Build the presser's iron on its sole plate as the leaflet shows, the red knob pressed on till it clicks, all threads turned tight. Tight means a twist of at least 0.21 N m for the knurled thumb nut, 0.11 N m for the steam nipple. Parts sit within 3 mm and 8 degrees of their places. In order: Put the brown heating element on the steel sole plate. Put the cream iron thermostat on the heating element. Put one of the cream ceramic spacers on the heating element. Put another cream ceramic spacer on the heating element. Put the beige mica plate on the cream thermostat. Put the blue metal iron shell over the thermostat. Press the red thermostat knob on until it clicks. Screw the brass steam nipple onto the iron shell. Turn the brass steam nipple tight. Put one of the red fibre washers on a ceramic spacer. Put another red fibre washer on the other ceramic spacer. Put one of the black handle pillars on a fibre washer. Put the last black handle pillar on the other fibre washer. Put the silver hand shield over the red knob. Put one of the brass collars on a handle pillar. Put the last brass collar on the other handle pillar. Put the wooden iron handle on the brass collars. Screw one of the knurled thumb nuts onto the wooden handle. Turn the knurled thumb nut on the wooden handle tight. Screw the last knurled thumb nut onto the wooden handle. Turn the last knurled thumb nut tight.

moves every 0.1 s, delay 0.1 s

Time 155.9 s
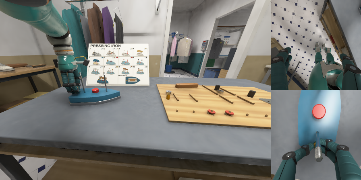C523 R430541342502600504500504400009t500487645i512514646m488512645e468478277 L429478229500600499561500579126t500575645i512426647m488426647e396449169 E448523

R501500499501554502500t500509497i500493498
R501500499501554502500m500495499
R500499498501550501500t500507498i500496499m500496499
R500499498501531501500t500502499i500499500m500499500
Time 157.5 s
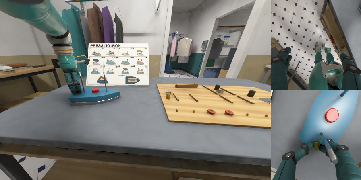C523 R430540342502600503557502418013t500484645i512515647m488515646e468477277 L429478228500600500561500579126t500575645i512426647m488426647e396449169 E448523

R501500500501542501500t500502499i500497499m500499499
R501500500501552501500t500502500
R501500500501554502500t500503499i500497499m500499500
R501500500501554502500t500505499i500496499m500498500
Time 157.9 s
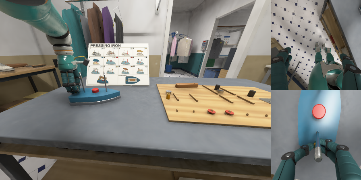C523 R430541342502600503510503401011t500486644i512514646m488513645e468477277 L429478228500600499561500579126t500575645i512426647m488426647e396449169 E448523

R501500499501554502500t500506498m500497500
R501500499501554502500t500507497i500495498m500496499
R500500499501550501500t500506498i500496499m500497499
R500499499501531500500t500502500i500499500m500499500
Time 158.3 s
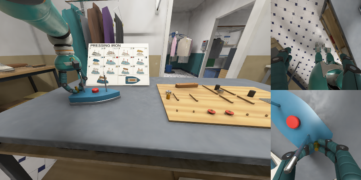C523 R431541342502600503435504424009t500486644i512513646m488512645e468477276 L429478228500600499561500579126t500575645i512426647m488426647e396449169 E448523

R500499499500508500500t500499500i500501500m500501500
R499499499500480500500t500498500i500503500m500503500
R499499500499457499500t500498500m500503500
R499499501499447498500e501497502
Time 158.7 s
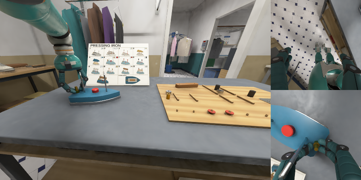C523 R431540342502600504431504428014t500484645i512515646m488514646e468477276 L429478228500600499561500579126t500575645i512426647m488426647e396449169 E448523

R499500501499446498500t500500499
R499500500499446498500t500500499
R500501500499446498500t500499500i500501500m500501500
R499500500499446498500m500502500
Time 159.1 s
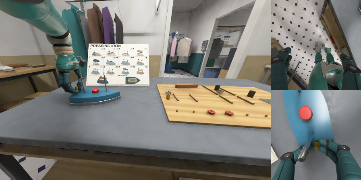C523 R430541342502600504495504400015t500483644i512516646m488515646e468477276 L429478228500600499561500579126t500575645i512426647m488426647e396450169 E448523

R499500500499450498500t500498501i500502501m500502501
R500500500499469499500m500502501
R500500500499489500500
Rt500499500m500501500
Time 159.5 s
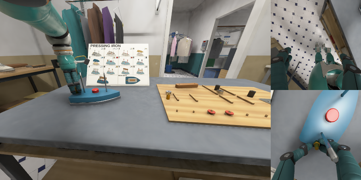C523 R430540342502600504558502418019t500482645i512518647m488517646e468478277 L429478228500600499561500579126t500575645i512426647m488426647e396450169 E448523

R500500500500500500500
Rt500504500i500495500m500496500
Rm500495500
R500501500t500504500i500495500m500495500
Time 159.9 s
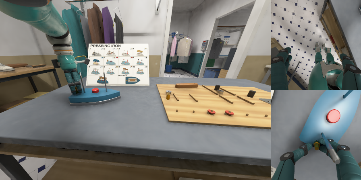C523 R430540342502600503559501419017t500483645i512516647m488517647e468478277 L429478228500600499561500579126t500575645i512426647m488426647e396449169 E448523

R500501500500501500500i500498499m500499499
R500501500500505500500t500504498i500496498m500498498
R500501500501523501500i500496498m500497499
R500501501501542501500t500503499i500497499m500498500
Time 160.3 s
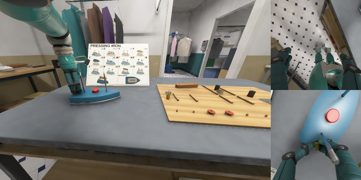C523 R430541342502600503553502415011t500486645i512514646m488513646e468478277 L429478228500600499561500579126t500575645i512426647m488426647e396449169 E448523

R501500500501552502500t500503499i500496499m500497500
R501500500501554502500t500504499m500497499
R501500500501554502500t500506498i500495498m500496498
R501500500501554502500
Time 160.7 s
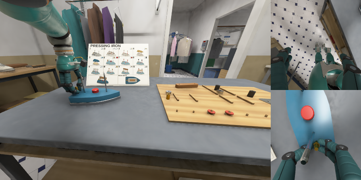C523 R431541342502600503479504402010t500486645i512513646m488512646e468478277 L429478228500600499561500579126t500575645i512426647m488426647e396449169 E448523

R500500499501554502500i500495499m500496499
R500500499501551501500t500505498i500497499m500497499
R500499499501532501500t500502500i500499500m500499500
R500499500500507500500t500499500i500501500m500501500
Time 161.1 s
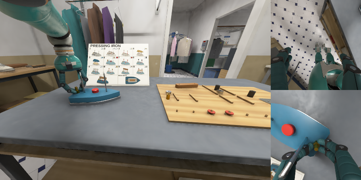C523 R431541342502600503418504443009t500486645i512512646m488512646e468478276 L429478228500600499561500579126t500575645i512426647m488426647e396449169 E448523

R499499500500479499500t500498500i500503500m500503500e499496501
R499500500499457499500t500497500i500504500m500504500
R499499501499448499500m500503500
R500500501499446498500t500500499i500501500m500501500
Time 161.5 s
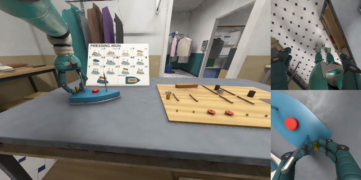C523 R430541342502600503446504416016t500482645i512516646m488515646e468477276 L429478228500600499561500579126t500575645i512426647m488426647e396449169 E448523

R500500501499446498500
R499500500499446498500t500504500i500497500m500498501
R499500500499446498500i500496500m500497501
R499501499499450498500t500503501
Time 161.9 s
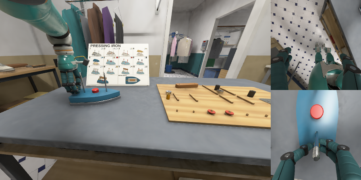C523 R430540342502600504524503403014t500484645i512515646m488515646e468477277 L429478228500600499561500579126t500575645i512426647m488426647e396449169 E448523

R499501500499469499500t500501499i500498499m500499499
R500501500499492500500t500505497i500495498m500497498
R501501500500521501500t500506497i500494498m500496498
R501500500501543501500t500504498i500495498m500497499
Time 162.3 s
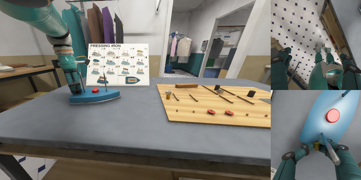C523 R430541342502600503553501415010t500486644i512514646m488513646e468478277 L429478229500600499561500579126t500575645i512426647m488426647e396449169 E448523

R501500500502552501500
R501500500502554502500t500505498i500495498m500497499
R501500500501554502500t500506498
R501500500501554502500
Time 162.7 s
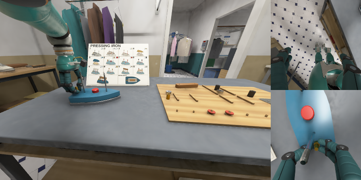C523 R431541342502600504470504405010t500486644i512513646m488513646e468478276 L429478228500600499561500579126t500575645i512426647m488426647e396449169 E448523

R501500500501554502500
R500500499501551502500t500505498i500496499
R500499499501532501500t500502500i500499500m500499500
R500499499500507500500t500499500i500501500m500501500
